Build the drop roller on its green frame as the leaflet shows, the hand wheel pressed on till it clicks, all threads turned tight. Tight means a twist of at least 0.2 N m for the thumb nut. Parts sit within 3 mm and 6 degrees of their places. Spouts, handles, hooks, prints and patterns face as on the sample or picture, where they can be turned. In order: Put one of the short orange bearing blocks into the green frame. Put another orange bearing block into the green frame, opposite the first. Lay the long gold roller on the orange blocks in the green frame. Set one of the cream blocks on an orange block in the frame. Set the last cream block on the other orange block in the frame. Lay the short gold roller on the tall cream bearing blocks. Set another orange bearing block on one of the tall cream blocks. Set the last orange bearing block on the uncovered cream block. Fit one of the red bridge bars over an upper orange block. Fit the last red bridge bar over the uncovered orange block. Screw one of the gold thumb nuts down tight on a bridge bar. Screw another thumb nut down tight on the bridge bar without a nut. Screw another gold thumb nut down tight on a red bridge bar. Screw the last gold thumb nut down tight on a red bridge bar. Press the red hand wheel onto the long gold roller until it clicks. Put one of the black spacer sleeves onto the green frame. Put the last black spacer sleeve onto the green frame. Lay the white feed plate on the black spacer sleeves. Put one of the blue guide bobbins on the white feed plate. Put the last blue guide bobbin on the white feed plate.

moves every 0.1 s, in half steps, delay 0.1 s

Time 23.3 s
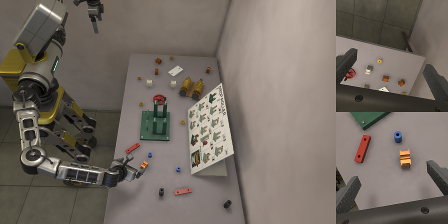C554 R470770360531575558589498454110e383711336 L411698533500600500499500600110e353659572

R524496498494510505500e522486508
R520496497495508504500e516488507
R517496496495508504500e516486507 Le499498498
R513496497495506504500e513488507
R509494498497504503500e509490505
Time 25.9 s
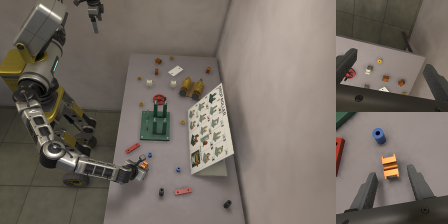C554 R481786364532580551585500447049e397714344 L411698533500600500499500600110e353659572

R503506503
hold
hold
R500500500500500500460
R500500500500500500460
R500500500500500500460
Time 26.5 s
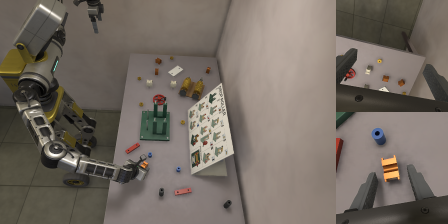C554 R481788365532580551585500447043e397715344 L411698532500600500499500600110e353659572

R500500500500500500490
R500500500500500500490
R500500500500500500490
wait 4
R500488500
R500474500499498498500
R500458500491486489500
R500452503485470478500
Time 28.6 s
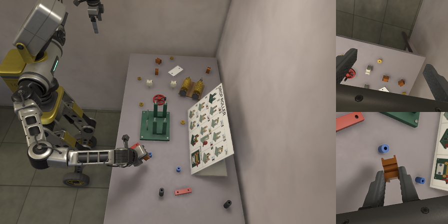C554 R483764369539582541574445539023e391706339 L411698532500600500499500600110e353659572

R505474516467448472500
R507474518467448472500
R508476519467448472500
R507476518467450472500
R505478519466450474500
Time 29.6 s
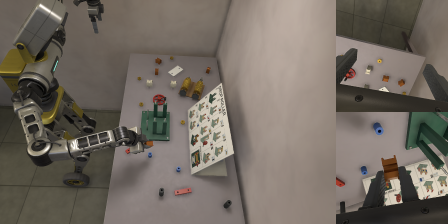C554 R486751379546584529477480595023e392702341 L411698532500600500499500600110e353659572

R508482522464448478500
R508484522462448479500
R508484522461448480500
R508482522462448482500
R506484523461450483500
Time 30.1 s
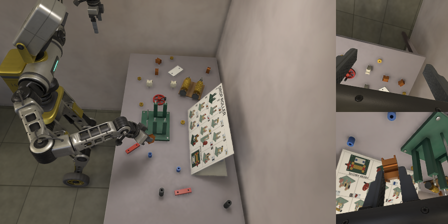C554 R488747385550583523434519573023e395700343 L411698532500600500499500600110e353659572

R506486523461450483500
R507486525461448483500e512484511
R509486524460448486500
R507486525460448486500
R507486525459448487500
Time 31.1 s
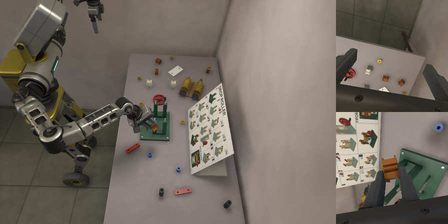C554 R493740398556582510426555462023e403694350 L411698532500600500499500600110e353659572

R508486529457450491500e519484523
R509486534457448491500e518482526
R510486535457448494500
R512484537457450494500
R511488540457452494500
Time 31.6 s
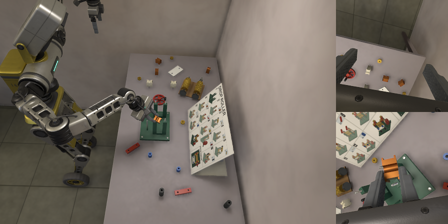C554 R496737407558581505460533415023e409689357 L411698532500600500499500600110e353659572

R511494540458456495500
R510504538463460496500
R507520525476474499500
R502530509489486499500
R500522503
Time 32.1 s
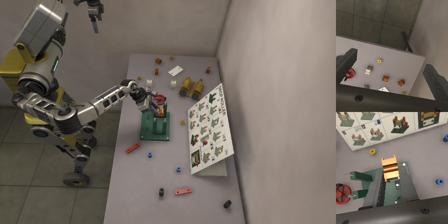C554 R498737416560580499496502400023e414687366 L411698533500600500499500600110e353659572

hold
R500500500500500500500
hold
hold
R499506498
R500512500e501498502
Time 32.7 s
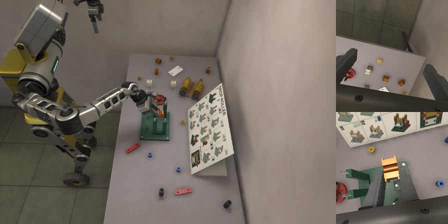C554 R498740417560580499499500400023e415688366 L411698532500600500499500600110e353659572

R500512500
hold
hold
hold
R500506500
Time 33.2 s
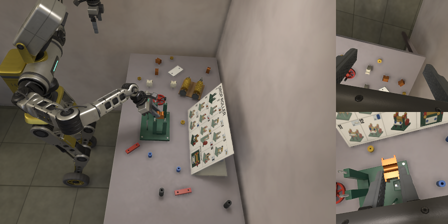C554 R498742417560580499499500400023e415688366 L411698532500600500499500600110e353659572

R501516502
R501530502
R500536500
R500530500
R500518500
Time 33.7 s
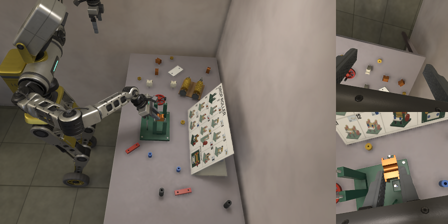C554 R499749417560580499499500400023e416691366 L411698532500600500499500600110e353659572

hold
hold
R500498500
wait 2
R500502500
R500504500
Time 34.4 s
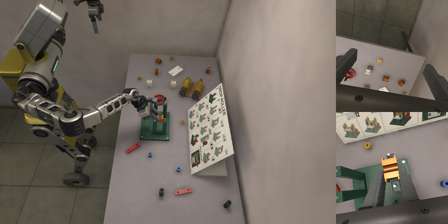C554 R499751417560580499499500400023e416692366 L411698532500600500499500600110e353659572

R500508500
R500508500
R498510501
R500510500
R500510500
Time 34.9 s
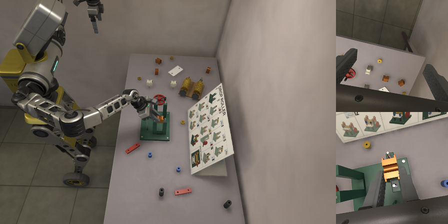C554 R499753417560580499499500400023e417693366 L411698532500600500499500600110e353659572

hold
R500498500
hold
R500500500
R500510500
R500524500
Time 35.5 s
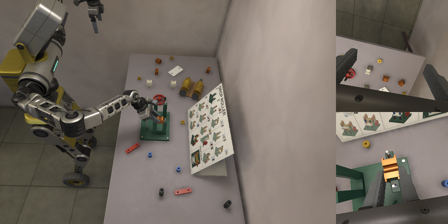C554 R499754417560580499499500400023e417694366 L411698532500600500499500600110e353659572

R500540500
R500550500
R500558500e509524508
R500558500e508520509
R500556500
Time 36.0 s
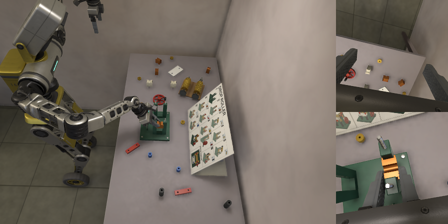C554 R499767417560580499499500400023e418699367 L411698532500600500499500600110e353659572

R500552500
R500542500
R500532500
R500522500
R502516499500498500510
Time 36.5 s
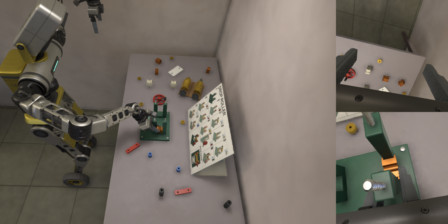C554 R499779417560580499499500400023e420705369 L411698532500600500499500600110e353659572

R502508499500498500506
hold
hold
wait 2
R500490500
R500474500
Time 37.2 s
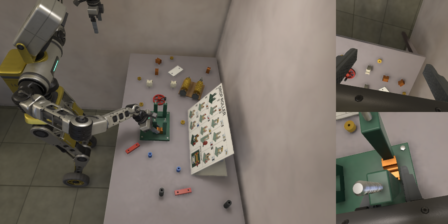C554 R499780417560580500500500400029e420706370 L411698533500600500499500600110e353659572

R500448500
R498426501
R500406500
R500396500
R500396500e486444496
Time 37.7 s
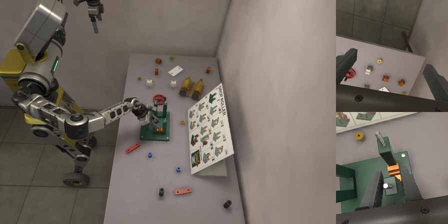C554 R499765417561580500500500400029e418699367 L411698533500600500499500600110e353659572

R500404500e490450500
R500420503
R500438500
R502458499
R502474499
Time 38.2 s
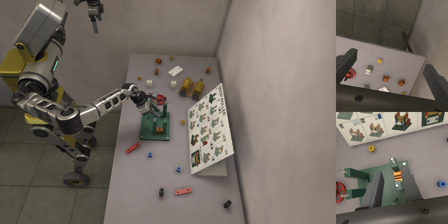C554 R499741417560580500500500400029e415688366 L411698533500600500499500600110e353659572

R501488502
hold
R500500500
hold
B501500501
B508500508
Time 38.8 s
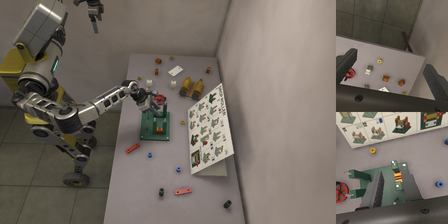C554 R499738417560580500500500400029e415686366 L411698533500600500499500600110e353659572

B520500520
B535501535
R505504503 B547502547
R504504505 L503502503 B555503556
B559503560
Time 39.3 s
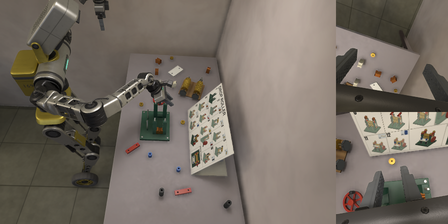C554 R519738437560580507511500401029e436686374 L418698541500600500488500599110e355659574

R500500503 B560503561
B556503557
B548503549
B537502538
R497496497 B524501525
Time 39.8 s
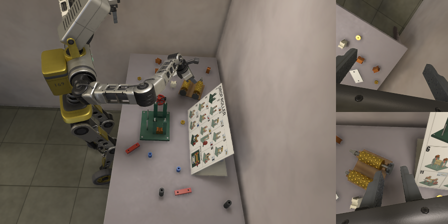C554 R549738478557580519531500405029e483686401 L429698559500600500468500595110e361659578

L497498497
R498498494 L499498496 B500500497
L497498497 B498500487
B500500479
R504502499 L504502502 B501500470
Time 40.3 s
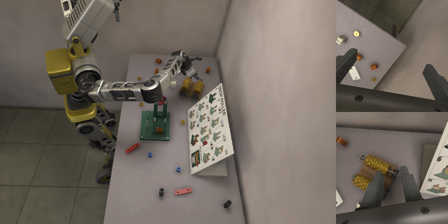C554 R552737480557580520532500405029e490687406 L432698560500600500467500594110e363659579

B501500462
R499498496500502500500 B500500454
B500500447
L502500499 B500500440
B500500435
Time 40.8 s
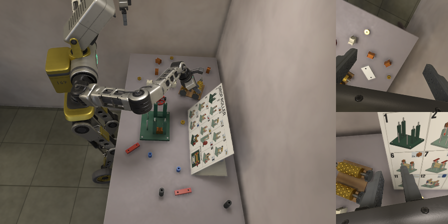C554 R552737452560580509515500401029e479686391 L447698552500600500483500599110e380659582

B500500430
R499500498 B500500425
B500500422
B500500419
B500500418
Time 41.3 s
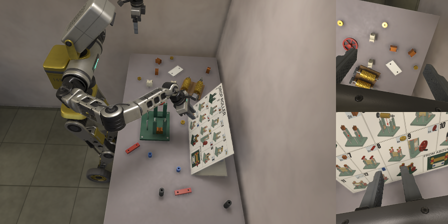C554 R541738408560580493488500401029e455686370 L467698533500600500511500599110e411659580

B500500417
B500500418
B500500419
B500500422
L500500500 B500500425
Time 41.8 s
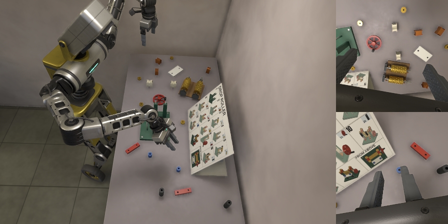C554 R516738365555580475458500409029e421687354 L483698507500600500540500592110e443658568

B500500429
B500500434
B500500440
B500500446
R501500502 B500500453
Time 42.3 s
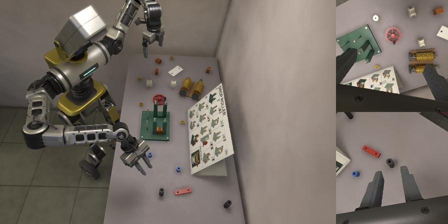C554 R486738337547580462437500423029e391687350 L489698482500600500562500579110e467658551

B500500461
B500500470
R501500502 L500500503 B500500478
B500500487
R503500500 B500500495
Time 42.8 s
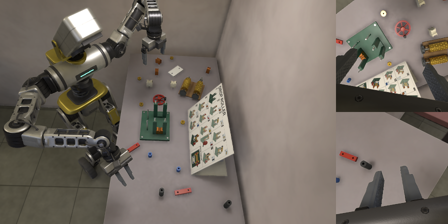C554 R469738326542580456428500431029e375686351 L490698470500600500571500571110e478659540

L501500502
hold
hold
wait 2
L503500500500498500500
L507500502499492498500
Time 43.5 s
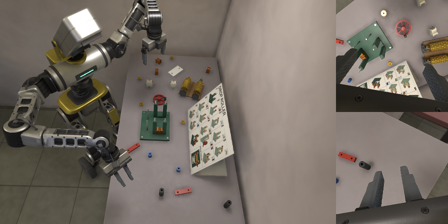C554 R469738326542580456428500431029e374687351 L490698470500600500571500570110e478659539

L514498504497486500500
L519498508494480499500
L526498510493472498500
L533498512493464498500
L540496514493458498500
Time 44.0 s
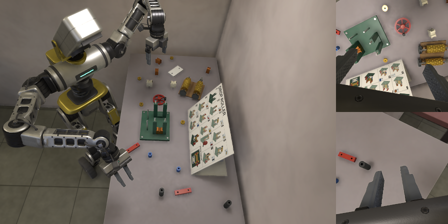C554 R469738326542580456428500431029e374687351 L495698471501600496559502580110e478661541

L545498518490452498500
L550500524489444499500
L555502530487438500500
L560504534486434501500
L564508538486428501500
